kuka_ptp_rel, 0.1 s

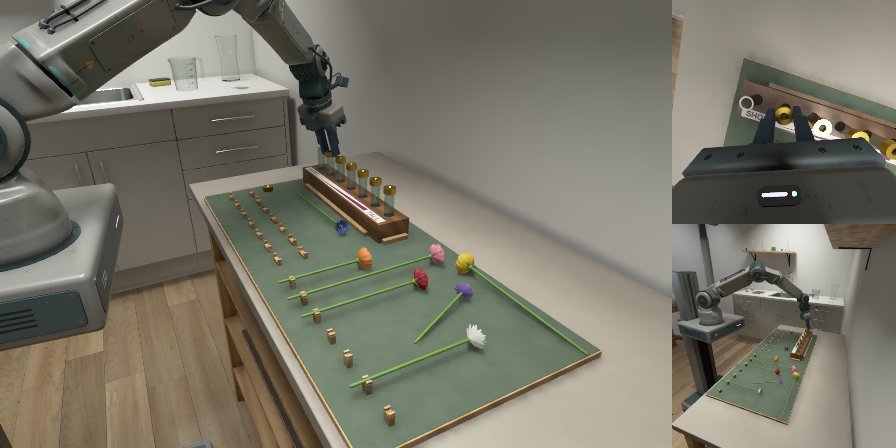R joints -17 57 28 73 -36 42 25, 649 371 939, 24 14 -96, 50 -87 0, 25. Torso joints 588. Base. Camera 312 -679 1273, 28 85 -44, 95 -33 -2

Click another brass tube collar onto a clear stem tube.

GRIP(40.6)
